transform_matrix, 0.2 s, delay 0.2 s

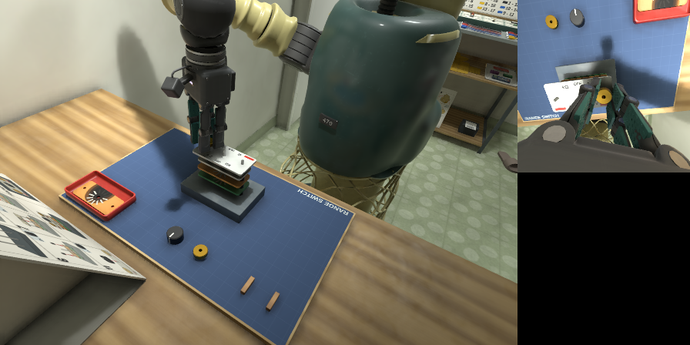R 609 -43 942, 1 0 -100, -21 -98 -1, 22. Camera 927 347 1291, -59 -47 -65, -68 73 10
matrix: 0.977 -0.214 0.006 0.609 -0.214 -0.977 0.005 -0.043 0.005 -0.006 -1.000 0.942; gripper: 0.022

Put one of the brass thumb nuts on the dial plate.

matrix: 0.477 -0.879 0.001 0.609 -0.879 -0.477 0.005 -0.042 -0.004 -0.003 -1.000 0.939; gripper: 0.000
